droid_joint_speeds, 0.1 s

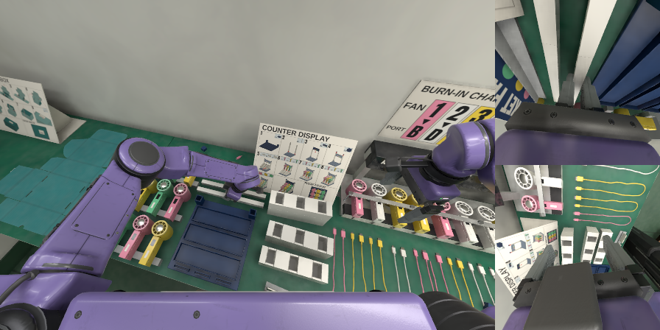R joints 122 103 73 135 47 131 -104, 331 -379 323, 1 0 -100, -100 -1 -1, 94. L joints 87 2 49 77 59 84 -50, 487 84 32, 11 41 -91, -96 27 0, 17. Torso joints 837. Base. Head 0 54. Camera 123 0 762, 58 0 -81, 0 -100 0

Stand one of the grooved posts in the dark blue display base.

[0.00, -0.01, 0.00, 0.00, 0.00, 0.00, 0.01, 0.00, 0.38, 0.60, 0.30, 0.44, 0.29, -0.15, -0.36, 1.00, 0.000, 0.000, 0.000, 0.00, 0.00, 0.00]
